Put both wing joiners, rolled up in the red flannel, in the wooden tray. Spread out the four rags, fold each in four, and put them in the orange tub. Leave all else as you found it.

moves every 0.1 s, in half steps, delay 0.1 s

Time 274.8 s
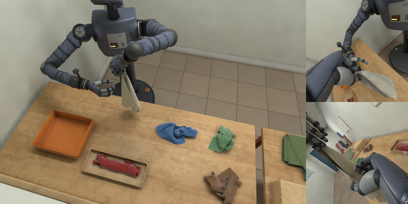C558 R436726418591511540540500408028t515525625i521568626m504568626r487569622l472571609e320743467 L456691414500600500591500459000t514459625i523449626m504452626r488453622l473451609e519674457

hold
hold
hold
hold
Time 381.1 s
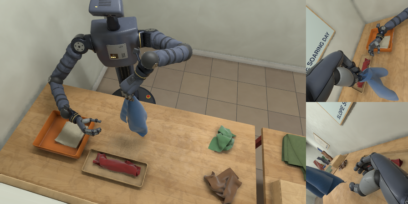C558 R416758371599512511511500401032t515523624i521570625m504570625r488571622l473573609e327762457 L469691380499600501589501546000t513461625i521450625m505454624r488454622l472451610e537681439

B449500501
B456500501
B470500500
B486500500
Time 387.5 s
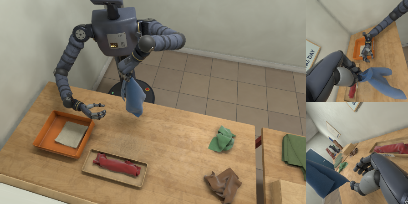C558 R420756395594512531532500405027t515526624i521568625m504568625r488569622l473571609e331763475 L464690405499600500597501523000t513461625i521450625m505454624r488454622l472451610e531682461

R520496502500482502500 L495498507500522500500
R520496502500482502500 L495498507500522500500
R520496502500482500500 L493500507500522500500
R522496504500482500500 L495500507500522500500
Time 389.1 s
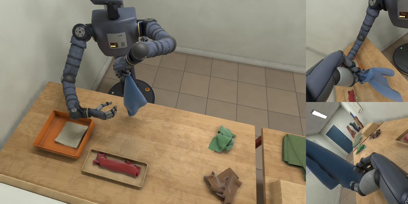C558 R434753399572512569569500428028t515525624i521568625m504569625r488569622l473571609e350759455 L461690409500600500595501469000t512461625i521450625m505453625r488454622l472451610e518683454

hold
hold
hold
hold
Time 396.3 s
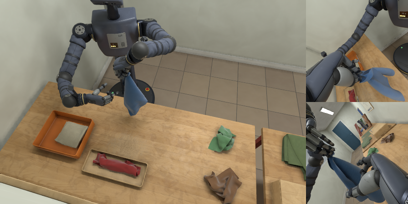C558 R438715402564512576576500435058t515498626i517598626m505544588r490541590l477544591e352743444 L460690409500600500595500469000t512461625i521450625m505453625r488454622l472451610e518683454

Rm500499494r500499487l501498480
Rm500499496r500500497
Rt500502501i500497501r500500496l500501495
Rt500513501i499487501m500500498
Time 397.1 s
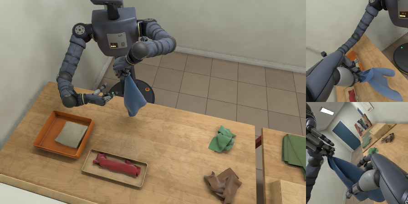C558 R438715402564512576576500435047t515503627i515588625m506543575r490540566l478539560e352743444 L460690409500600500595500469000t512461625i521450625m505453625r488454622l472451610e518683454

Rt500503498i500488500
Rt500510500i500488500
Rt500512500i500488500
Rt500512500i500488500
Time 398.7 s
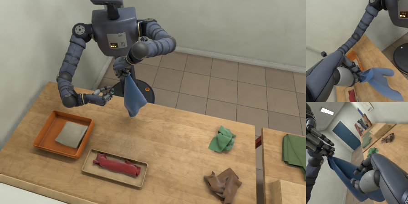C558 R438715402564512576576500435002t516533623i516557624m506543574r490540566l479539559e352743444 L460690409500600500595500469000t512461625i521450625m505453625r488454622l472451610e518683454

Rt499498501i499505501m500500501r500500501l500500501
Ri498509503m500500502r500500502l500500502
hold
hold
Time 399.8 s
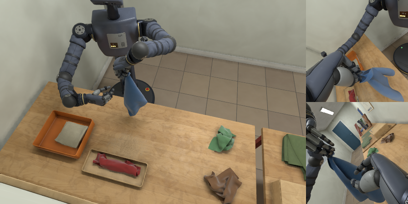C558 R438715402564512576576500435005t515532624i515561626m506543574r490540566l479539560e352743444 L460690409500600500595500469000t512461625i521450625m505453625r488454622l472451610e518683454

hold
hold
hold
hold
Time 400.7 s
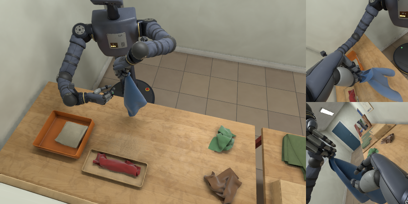C558 R440713403565512575575500434005t515532624i515561626m506543574r490540566l479539560e352743444 L460690409500600500595500469000t512461625i521450625m505453625r488454622l472451610e518683454

R519478510500508500500e492490499
R519476510500506500500
R519476512500506500500
R521480514500506500500
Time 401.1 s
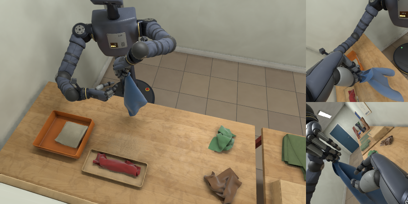C558 R444708405569512572572500431005t515532624i515561626m506543574r490540566l479539560e351741444 L460690409500600500595500469000t512461625i521450625m505453625r488454622l472451610e518683454

R521484514500506500500
R522490518
R522496522
R524500524
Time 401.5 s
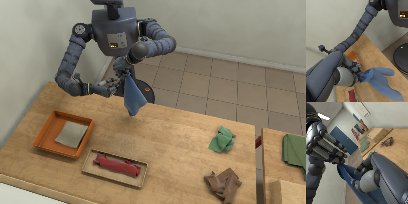C558 R449704408571512569569501428005t515532624i515561626m506543574r490540566l479539560e351741443 L460690409500600500595500469000t512461625i521450625m505453625r488454622l472451610e518683454

R522502522
R518506521
R514514521500498500500
R505522516500496500500
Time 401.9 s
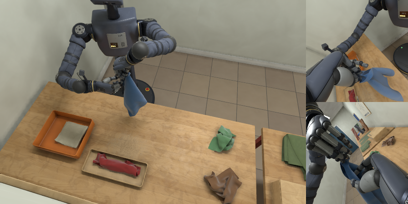C558 R454705413571512569569501428005t515532624i515561626m506543574r490540566l479539560e352742444 L460690409500600500595500469000t512461625i521450625m505453625r488454622l472451610e518683454

R499528510500496500500
R495528508500496500500
R495530508500494500500
R495530508
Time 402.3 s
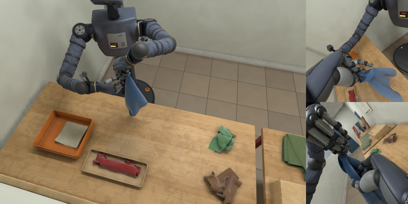C558 R454710416569512571571501430005t515532624i515561626m506543574r490540566l479539560e351745446 L460690409500600500595500469000t512461625i521450625m505453625r488454622l472451610e518683454

R497532506500494500500
R496532504500492500500
R498532504500492500500
R498530504500492500500
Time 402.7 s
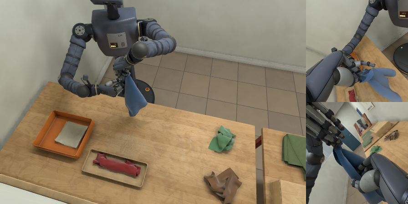C558 R453717417566512574575501433005t515532624i515561626m506543574r490540566l479539560e352749448 L460690409500600500595500469000t512461625i521450625m505453625r488454622l472451610e518683454

R498530504500494500500
R498528504500494500500
R498524502500494500500
R498520502
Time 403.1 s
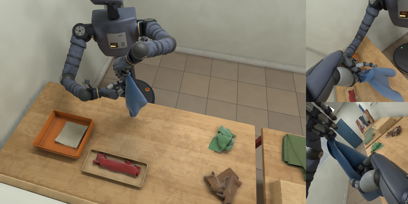C558 R452724418562512577578500437005t515532624i515561626m506543574r490540566l479539560e353752449 L460690409500600500595500469000t512461625i521450625m505453625r488454622l472451610e518683454

R500514502498496500500e498500500
R500508502
hold
hold
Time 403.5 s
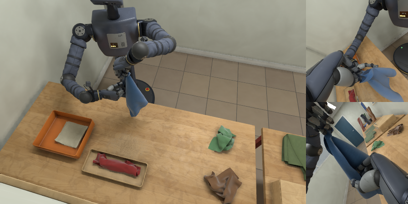C558 R452727419560512579580500440005t515532624i515561626m506543574r490540566l479539560e353753449 L460690409500600500595500469000t512461625i521450625m505453625r488454622l472451610e518683454

hold
hold
hold
R500506502
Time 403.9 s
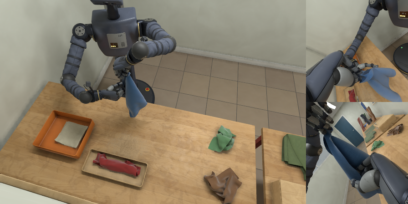C558 R452727419560512579580500439005t515532624i515561626m506543574r490540566l479539560e353753449 L460690409500600500595500469000t512461625i521450625m505453625r488454622l472451610e518683454

R498514502500498500500
R498524504502494500500
R498528504502492500500
R499530506500494500500
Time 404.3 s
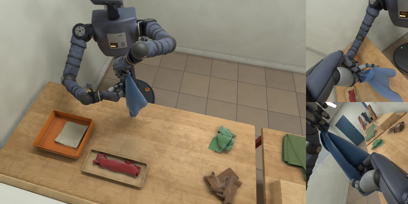C558 R452731419558512581581500442005t515532624i515561626m506543574r490540566l479539560e354754450 L460690409500600500595500469000t512461625i521450625m505453625r488454622l472451610e518683454

R499532506500494500500
R497532506500494500500
R497532506500492500500
R497532506500494500500
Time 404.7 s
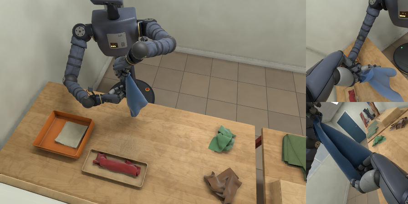C558 R451737421554512583584500445005t515532624i515561626m506543574r490540566l479539560e355757451 L460690409500600500595500469000t512461625i521450625m505453625r488454622l472451610e518683454

R499534506500494500500
R497534506500494500500
R496532504500496500500
R497528506498496500500
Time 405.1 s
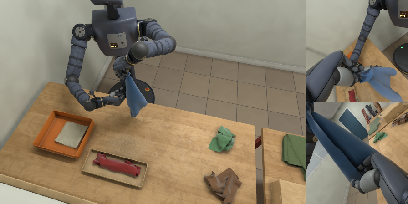C558 R450745422550511586586500449005t515532624i515561626m506543574r490540566l479539560e356759453 L460690409500600500595500469000t512461625i521450625m505453625r488454622l472451610e518683454

R496524504
R498520504500498500500
R498514502500498500500
hold
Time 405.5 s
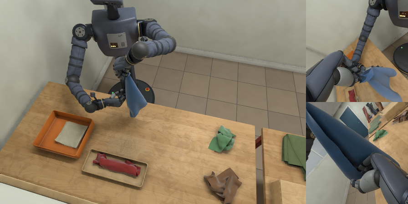C558 R450750423549512586587500451005t515532624i515561626m506543574r490540566l479539560e357761454 L460690409500600500595500469000t512461625i521450625m505453625r488454622l472451610e518683454

R500502500
hold
hold
hold
hold
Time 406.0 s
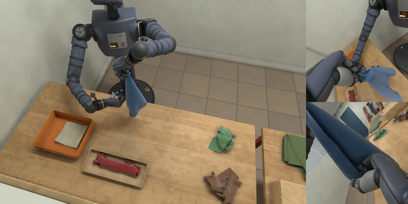C558 R450750423549512587587500451005t515532624i515561626m506543574r490540566l479539560e357761454 L460690409500600500595500469000t512461625i521450625m505453625r488454622l472451610e518683454

Rt500502500i500497500
R500498500t501505500i501495500
R500496502i501494500
Rt500504500i501494500
R500498500t500504500i501495500
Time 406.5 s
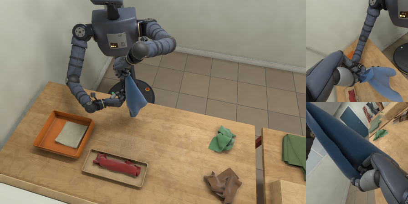C558 R450750423549512587587500451000t515537624i516556626m506543574r490540566l479539560e357761454 L460690409500600500595500469000t512461625i521450625m505453625r488454622l472451610e518683454

R500498500t500504500i501494499
Rt500504500i501494498
Rt500506500
Ri500498499
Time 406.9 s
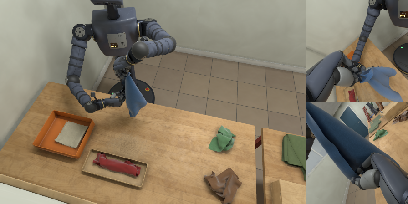C558 R450750423549512587587500451000t515538625i517553626m506543574r490540566l479539560e357761454 L460690409500600500595500469000t512461625i521450625m505453625r488454622l472451610e518683454

Rt501507498i501493498
Rt501511496i502488496m500500497r500500498l500500498
Rt501514494i502484494r500500497l501500497
Rm500500497r500500497
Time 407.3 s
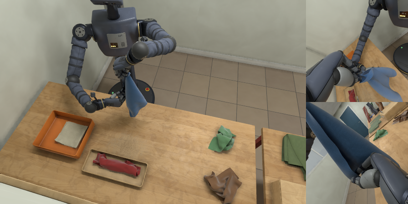C558 R450750423549512587587500451000t515538626i517552626m506543572r490540565l479539558e357761454 L460690409500600500595500469000t512461625i521450625m505453625r488454622l472451610e518683454

Rm500500497r500500497l501501497
Rm500500497r500500497
Rm500500497r500500497l500500498
Rm500500497r500500497l500500498
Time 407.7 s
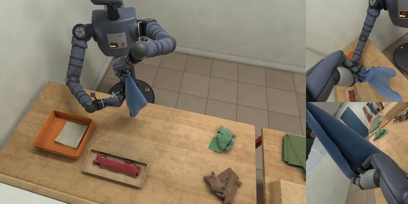C558 R450750423549512587587500451000t514538625i516552626m506543568r490540561l479540555e357761454 L460690409500600500595500469000t512461625i521450625m505453625r488454622l472451610e518683454

Rm500500497l500500498
Rm500500497r500501498l500501498
Rl500501498
Rm500501498r500501498
R498498500r499501499l500501499 L502500502
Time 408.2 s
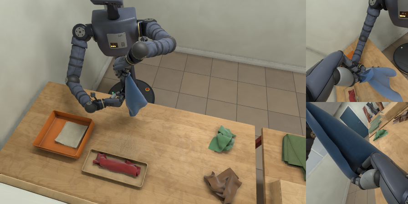C558 R450750423549512587587500451000t514538625i516552626m506544564r491541558l479541552e357761454 L460690409500600500595500469000t512461625i521450625m505453625r488454622l472451610e518683454

R490494497496504502500m500501499r499501499 L507502507500496500500
R481492494495510507500r499502499 L513502513500492500500
R475488492491516509500e457486508 L520502516502490500500
R471486492489520509500e449484511 L524504520502488500500
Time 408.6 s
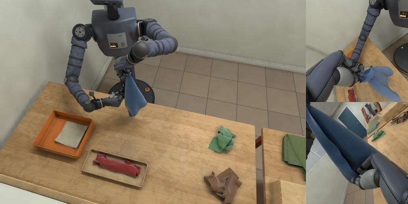C558 R448749422551515585585501448000t514538625i516552626m506545563r490542556l478542551e354761455 L462690410500600500596500472000t512461625i521450625m505453625r488454622l472451610e521684455

R469486491489520509500e449484513 L526504520500486500500
R469486489489520509500 L526506520500486500500e544502522
R467484489489522509500 L526506518500486500500e542502522
R467482491487522509500 L523508516500484500500
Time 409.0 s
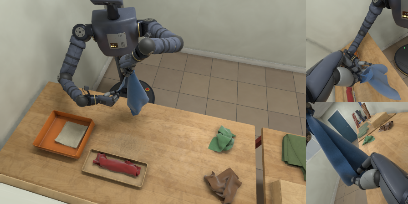C558 R442746419562526575577502436000t514538625i516552626m506545563r490543556l478542551e343757457 L467691414500600500598500481000t512461625i521450625m505453625r488454622l472451610e530685459

R469482493487520511500 L519510514500484500500
R471480494489518513500 L519510512500486500500
R474478498489516515500 L519512508502486500500
R478474502487516517500 L517514507502486500500
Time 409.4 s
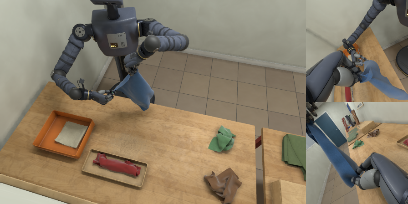C558 R435743417569537561566501425000t514538625i516552626m506545563r490543556l478542551e333752460 L472693418500600500600500493000t512461625i521450625m505453625r488454622l472451610e538687463

R480472506487516517500 L515514507500486500500
R481472508488514519500 L514514505498486500500
R481474508488514519500 L514514505500486500500
R480474506488514519500 L514514505500486500500
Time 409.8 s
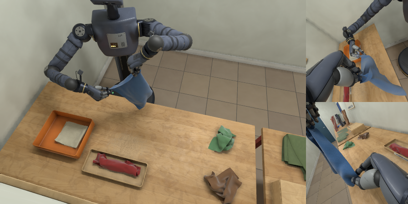C558 R431738417570552549557502418000t514538625i516552626m506545563r490543556l478542551e326744461 L475697419500600500600500503000t512461625i521450625m505453625r488454622l472451610e543689467

R480472506488514519500 L514516505500484500500
R480472506490514519500 L512520505500484500500
R483474508490514519500 L512522505500486500500
R485476507490512519500 L510522505500486500500
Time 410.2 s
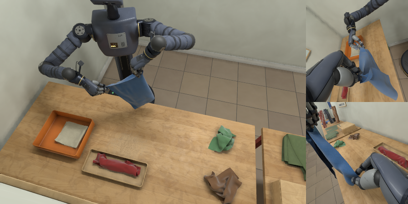C558 R426733418566565536547502412000t514538625i516552626m506545563r490543556l478542551e321736462 L478700420500600500599500515000t512461625i521450625m505453625r488454622l472451610e548692470

R487476507490512521500 L508524505500486500500
R491478509490512523500 L509528507500486500500
R495480508490510523500t502515495 L507532507500486500500e520508520
R497482508492510523500 L507532507500486500500
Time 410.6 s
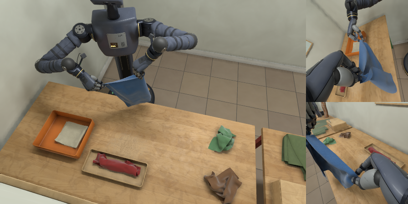C558 R423728419558578525538501408000t514538625i516552626m506545563r490543556l478542551e320729460 L480706421500600500597500525000t512461625i521450625m505453625r488454622l472451610e552695474

R497484510492510523500 L507532505500486500500
R495484508492510523500 L505534506500486500500
R497484508494510525500 L505534508500484500500
R497482508494510523500 L505532508500486500500
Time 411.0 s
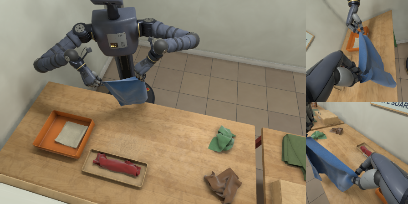C558 R422725421546588516531501405000t514538625i516552626m506545563r490543556l478542551e323722455 L481713422500600500594500535000t512461625i521450625m505453625r488454622l472451610e556697478

R497484508494508521500 L507530505500488500500
R497488508494508519500 L505524506500490500500
R499492506495506514500 L502518504500492500500
R498494504497504510500 L502514502500494500500
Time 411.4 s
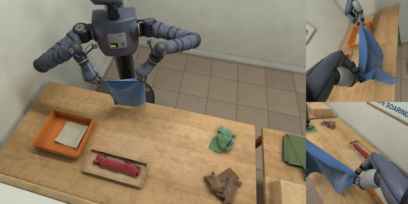C558 R420722422533594509524501403000t514538625i516552626m506545563r490543556l478542551e328716450 L482719424500600500590500544000t513461625i521450625m505453625r488454622l472451610e559700482

R498496500 L502508502
R498498500
hold
hold
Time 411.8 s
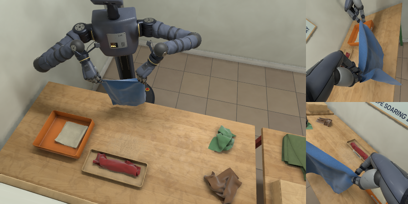C558 R420721422528596507522500402000t514538625i516552626m506545563r490543556l478542551e330714449 L482721424500600501589500546000t513461625i521450625m505453625r488454622l472451610e560700483

hold
hold
hold
hold
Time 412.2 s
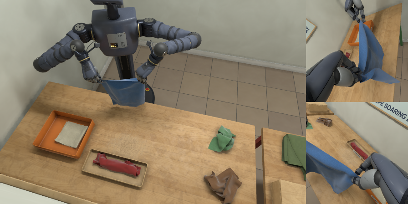C558 R420721423528596507522500402000t514538625i516552626m506545563r490543556l478542551e330714449 L482721424500600501589500546000t513461625i521450625m505453625r488454622l472451610e560700483

hold
hold
hold
hold
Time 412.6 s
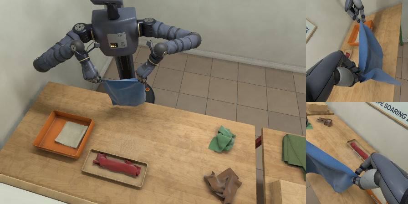C558 R420721423528596507522500402000t514538625i516552626m506545563r490543556l478542551e330714449 L482721424500600501589500546000t513461625i521450625m505453625r488454622l472451610e560700483

R500512502 L500512502500504500500
R500528504498500502500 L500528502500508500500
R498540504498500504500 L500542502498512500500e505512506
R498546502498500504500 L500548500498514498500
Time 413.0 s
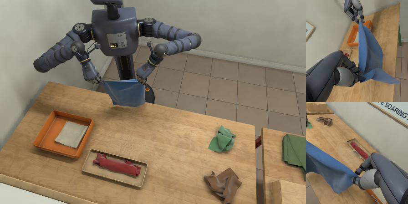C558 R420724423528596507522500402000t514538625i516552626m506545563r490543556l478542551e329715449 L482724424500600500590500544000t513461625i521450625m505453625r488454622l472451610e560702483

R499552494500502504500 L499552494498514498500
R499554486502502504500 L499554486498514500500
R500552474502500504500 L500552474498512500500
R501548466502500504500e496516504 L501548466496508498500
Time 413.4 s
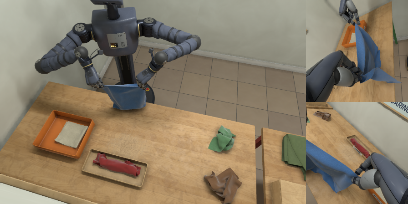C558 R420735422525597506521501402000t514538625i516552626m506545563r490543556l478542551e328720450 L482735423500600499594500534000t512461625i521450625m505453625r488454622l472451610e560706483

R501544462504500502500 L501546464494506499500
R499542462504500500500 L501544462494504499500
R500542460504500500500 L501542462496504498500
R500542458504500502500 L500542460496506498500
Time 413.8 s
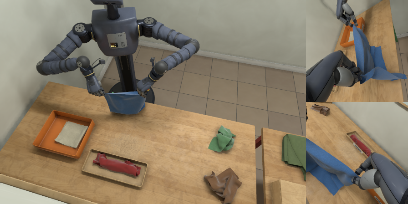C558 R420745414523597509521504402000t514538625i516552626m506545563r490543556l478542551e329724451 L482745415501600496596500530000t512461625i521450625m505453625r488454622l472451610e558710479

R500542458504500502500 L500542460494506499500
R500542460504500500500 L502544460494504497500
R498540460504500500500 L503542462
R498542458504500502500 L501540462496502498500
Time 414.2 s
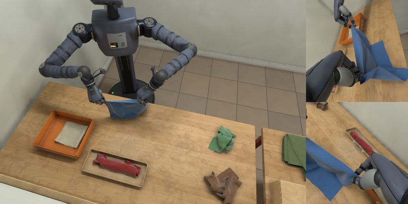C558 R420754406523597513521508403000t514538625i516552626m506545563r490543556l478542551e331728451 L482754407502600492597500526000t512461625i521450625m505453625r488454622l472451610e554715475

R500542458504500502500 L500542460494502499500e482512481
R500542458504502502500 L502542460494502499500
R500540458506502501500 L502540460494500499500
R500540458506500501500 L502540460494498499500
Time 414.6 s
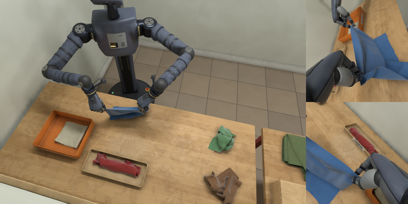C558 R420763397521596517521512403000t514538625i516552626m506545563r490543556l478542551e334732449 L482763398503599489597500524000t512461625i521450625m505453625r488454622l472451610e550718471

R500540458506500499500 L502542460
R498540456504500500500 L502542460496498498500
R500540456504500502500 L502542460494496499500
R500542456506500501500 L502540460494496499500
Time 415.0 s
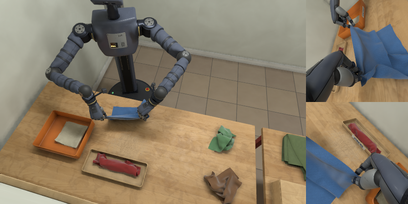C558 R420772388521595521521517404000t514538625i516552626m506545563r490543556l478542551e339735447 L483772389504599487597500525000t512461625i521450625m505453625r488454622l472451610e545723467

R500540458506500501500e529504485 L502540460494498499500
R500540458506500501500e531502485 L502540458494498499500
R498540456506500501500 L502542458494496497500
R498540456506502501500 L502540458494494497500
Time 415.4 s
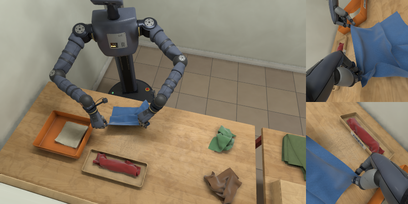C558 R421781379520595526521522405000t514538625i516552626m506545563r490543556l478542551e346736444 L483781381504598483596500527000t512461625i521450625m505453625r488454622l472451610e539727463

R500540456504502502500 L502540460494494497500
R500538456504500502500 L502540458492494497500
R500538456504500502500 L502538458492492497500
R498536454504500502500 L502536458492490497500
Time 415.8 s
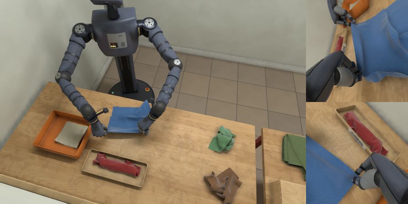C558 R421790370519593531521527406000t514538625i516552626m506545563r490543556l478542551e355738441 L483790372507597479595500531000t512461625i521450625m505453625r488454622l472451610e532732459

R498530456 L502532460492492497500e462508483
R498524460502502500500 L503526464492494497500
R499518470 L503518470494494497500
R500512478 L502514478496496498500
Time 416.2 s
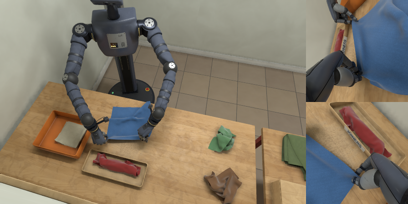C558 R421797362518592534520530407000t514538625i516552626m506545563r490543556l478542551e367738438 L483797363510596474593500536000t512461625i521450626m505453625r488454622l472451610e523734455

R499504486 L501506486
hold
R498498498498500500500
L504498500
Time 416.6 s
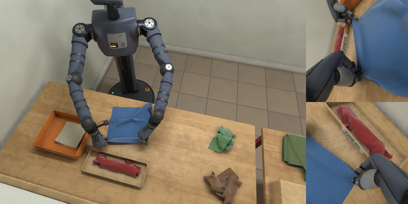C558 R421799359518592534520530407000t514538625i516552626m506545563r490543556l478542551e373737437 L483799360511596473593500537000t512461625i521450626m505453625r488454622l472451610e519735454

hold
hold
R498498498 L502492498500496498500
R498496496 L500484498502494496500
